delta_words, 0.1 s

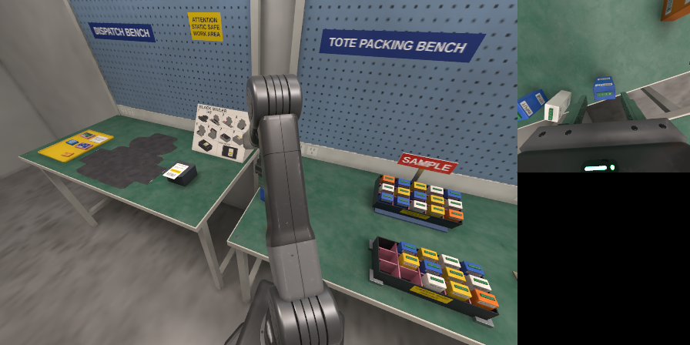R 36 612 681, 0 100 0, -62 0 -78, 62. Base. Camera 727, 0 63 77, 100 0 0

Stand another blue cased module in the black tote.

R left 1 down 24 near 2 tipaway 0 B500500500
